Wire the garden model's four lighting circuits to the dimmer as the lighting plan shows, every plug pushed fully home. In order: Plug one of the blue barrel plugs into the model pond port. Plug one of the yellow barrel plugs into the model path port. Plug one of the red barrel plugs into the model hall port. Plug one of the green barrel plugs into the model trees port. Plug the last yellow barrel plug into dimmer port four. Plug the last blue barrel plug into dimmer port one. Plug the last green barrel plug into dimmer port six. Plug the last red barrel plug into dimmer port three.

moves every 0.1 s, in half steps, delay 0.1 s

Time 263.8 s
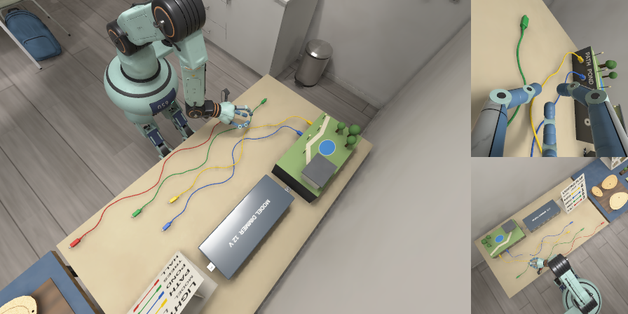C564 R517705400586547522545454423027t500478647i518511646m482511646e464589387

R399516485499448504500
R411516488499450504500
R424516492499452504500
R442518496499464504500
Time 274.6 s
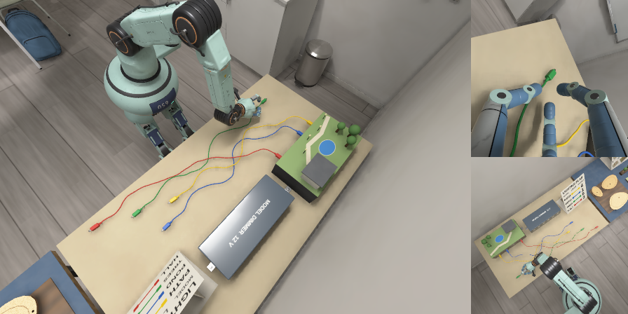C564 R532711424557550565582456462027t500479646i518511647m481511647e476596395

R512500513500502500500
R521502527
R527506536502502500500
R531508539502504500500
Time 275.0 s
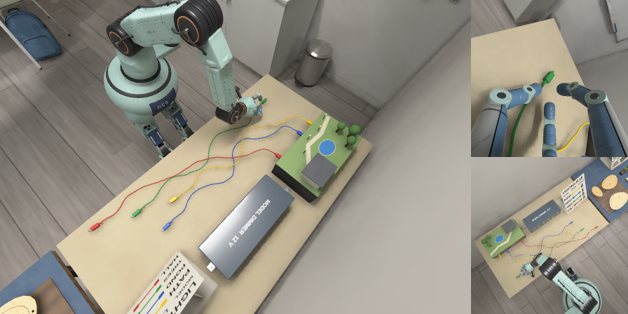C564 R534711427557550565581457462027t500479646i518511647m481511647e477596397

R529514537
R523518529500502500500
R516520520
R510518512t500505500i496497500m504497500
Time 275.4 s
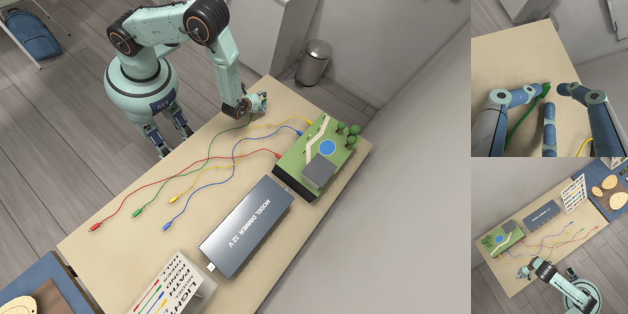C564 R541714434558550564581457460027t500479646i518511647m481511647e482599402

R503514505
R502508500t500505500i496497500m504497500
R500506500t500505500i495498500m505498500
R500506500t500505500i495498500m505498500
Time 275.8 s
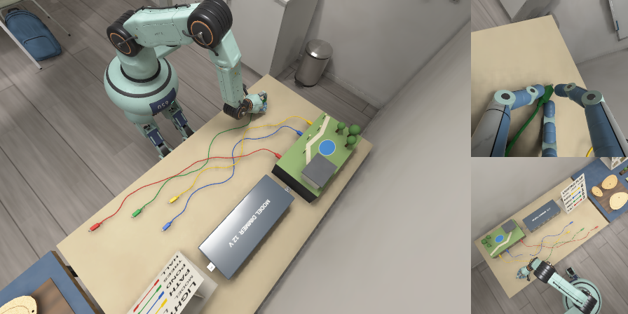C564 R542717436558550564581457460018t500483646i515508647m485509647e484602403

Rt500499500i495497500m500499500
Rt500498500i495497500
Ri495497500
Ri495497499
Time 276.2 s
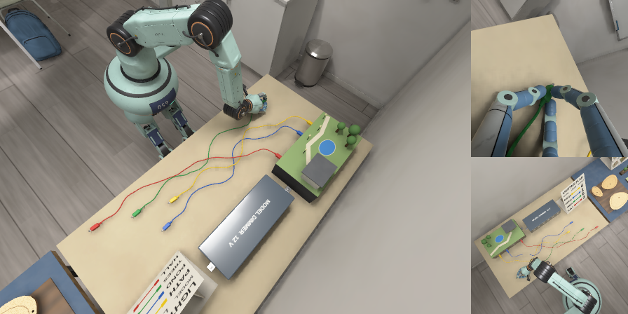C564 R542717436559550564581457460012t500485646i509505647m487509647e484603403

Rt500502499i497498498m503497498
Rt500505498i494497496m507494496
Rt500508496i491495493m511492494
Rt500508496
Rt500510496i491494494m512491493
R499492496t500511494i488493492m514489491
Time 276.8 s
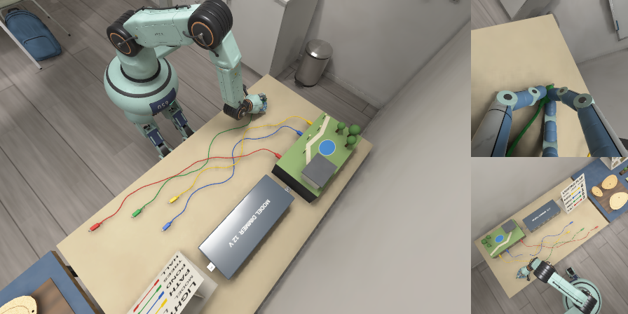C564 R542717436559550564581457460007t500486646i505503645m488509646e484603403

R500480490500502500500t500512494m515489491
R505472477500510500500t500510495i492495494m512490492
R508470463500520500500t500508496i494497496m510492494
R509472449500536498500i495497497m510491494
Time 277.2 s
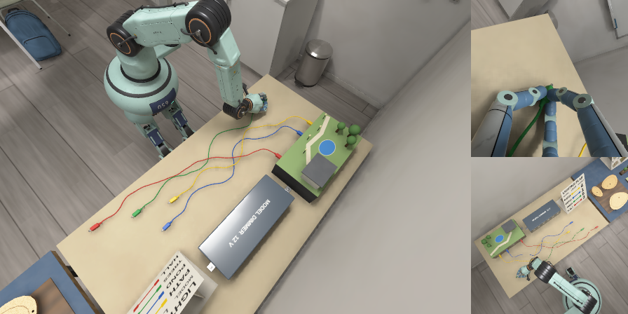C564 R543714433561550562579457457005t500487646i504502644m488509646e482600402

R512474433499552496500
R516480424499562496500i494496496m511491493
R519484418499564496500t500510495i492496495m512490492
R519490416501566496500t500512494i491495494m514489491
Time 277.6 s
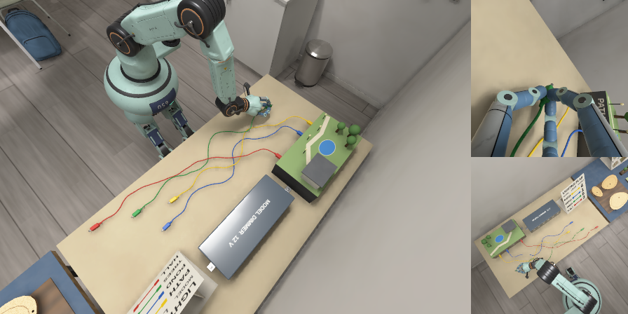C564 R546708419579548537559456433006t500486646i504502645m488509646e478594402

R520494414501566496500i490494494m514488491
R524496413499566496500
R528498416499566496500i491495494m514488490
R531500421498568498500
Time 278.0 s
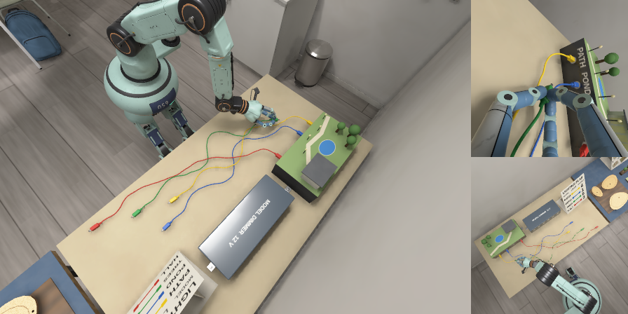C564 R550707399589546497520455413005t500487646i504502645m488508646e479593405

R532500427498568498500
R529502441499564496500
R528504453499558496500
R525506466498546498500
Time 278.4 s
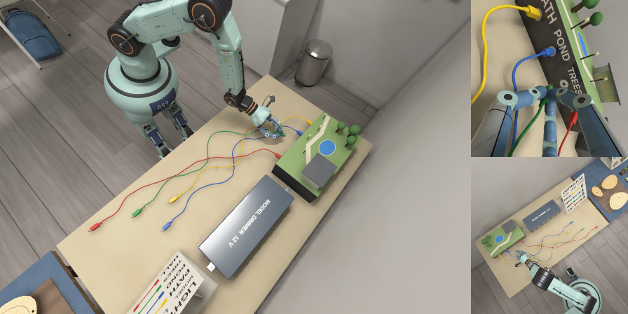C564 R556707382579544456477455414005t500487646i504502644m489508646e484596413

R521506478500530500500
R513502488500516500500t500513493i492495495m514487490
Rt500511494i494497497m512488492
R502500500t500509496i497498499m509490494
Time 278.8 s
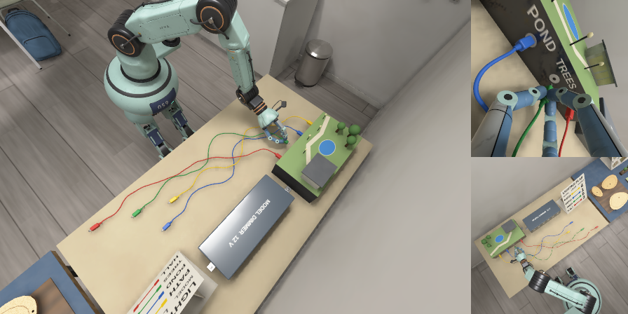C564 R560708376566543439457455422005t500487646i504502644m489508646e488600417

hold
Rt500509495m509489493
Ri496498498
R502502498498500498500
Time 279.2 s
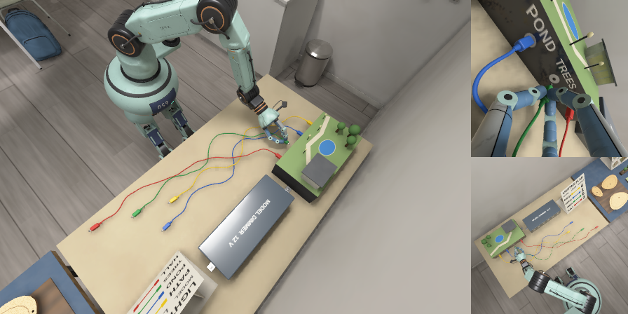C564 R560708376566543438457455422006t500486646i504502645m488508646e488600418

R508504493497500495500
R510506492495500495500
R510504492
R508502493
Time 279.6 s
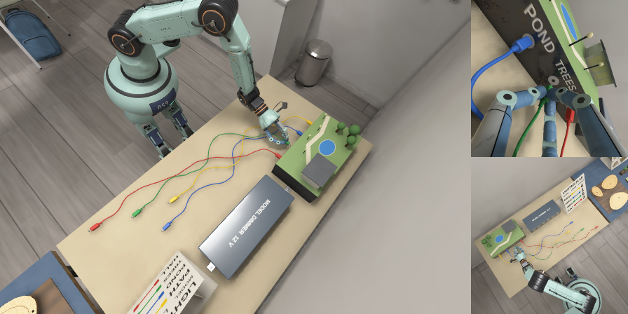C564 R562708374567540437455454423006t500486646i504502645m488508646e489602417

R508498493
R508500493
R508500493
hold
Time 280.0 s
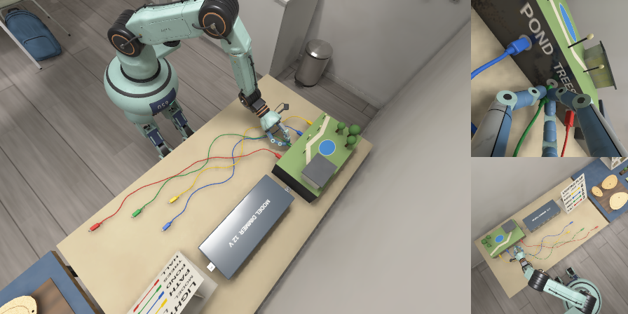C564 R563708373567539437455454423006t500486646i504502645m488508646e489603416

R505498497t499511495m511489493
Rt499513494i496498498m512488492
R502500498t499514493i494497496m514487490
Rt499514493i493496496
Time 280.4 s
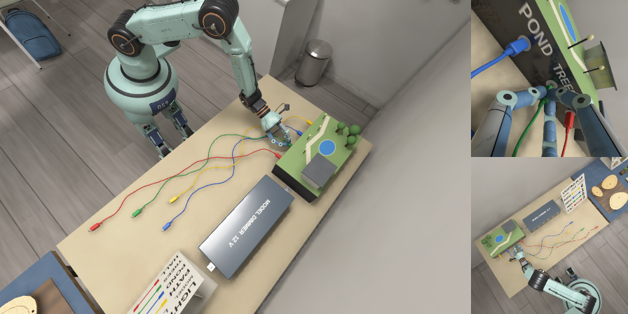C564 R564708373567540437455454423006t500486646i504502645m488508646e489603416

R505500497t499520488i486491490m522483483
R508500493t499525484i480488484m527480477
R510500490t499525484m528479476
R510502490t499525484
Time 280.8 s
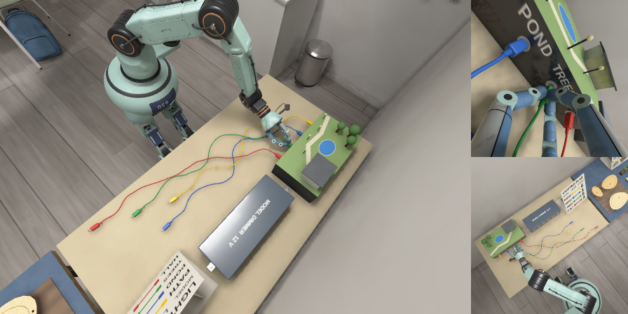C564 R564708372567539437455454423004t500487645i503501644m488507646e489603416

R513504488t499524484
R515504487
hold
Rt500522487i476486478m529483478
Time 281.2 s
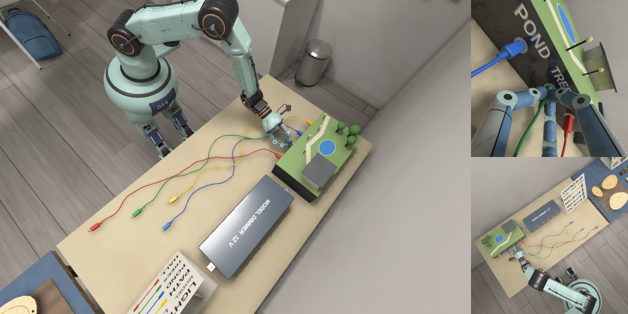C564 R565708371567539437455454423004t500487645i503502644m488507645e489604416

hold
hold
R503504496t500512494i487492491m514489491
R498500500t500499500i501500501m499499500
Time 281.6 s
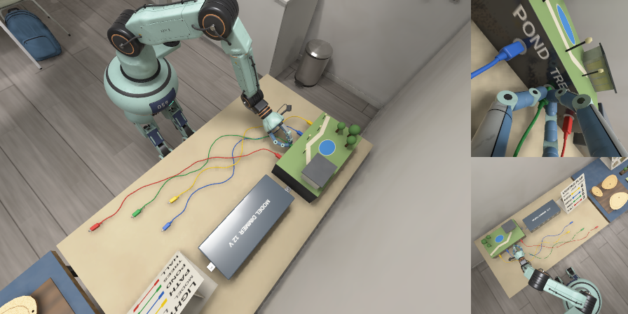C564 R566708371567539437455454423003t500488645i502501643m490509645e489604416

R498500502t500498500i502501501m497500500
R498500502t500496500i504503501m495501500
R495498505t500493500i513508501m493502500
R489492506t500492500i515509501m493502500
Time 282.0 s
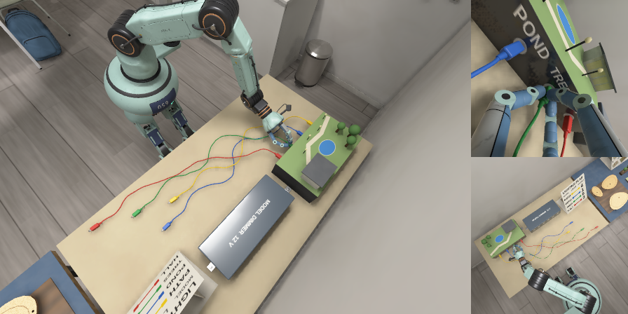C564 R565708371567539437455454423009t500484645i504502645m487510646e489603416

R477486503t500496501i511506502m497501501
R462484498t500500501m499500501
R446486487500506500500i502501501
R433488476500516500500
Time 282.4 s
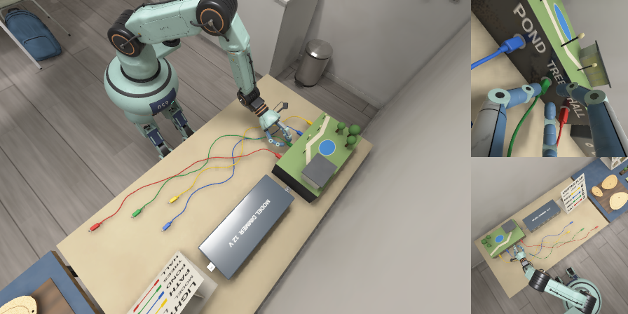C564 R560705372567539437455454423027t500478646i517510646m481511647e487600416

R421492465502528500500
R414496462504540501500
R411498457502546498500
R409500457502548500500
